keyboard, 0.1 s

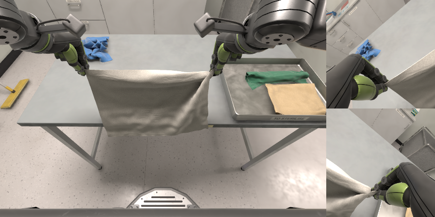R 150 298 337, -1 100 1, 1 -1 100, 0, tips 15 46 125, 27 50 126, 5 50 127, -10 43 56, -22 42 51. L -225 301 340, 0 100 0, -1 0 -100, 0, tips 15 -44 125, 25 -50 126, 6 -47 125, -10 -43 56, -22 -42 51. Base. Head 0 55. Camera 1329, 0 82 57, 100 0 0

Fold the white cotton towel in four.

R> d1 f2 w12 L> f2 w12
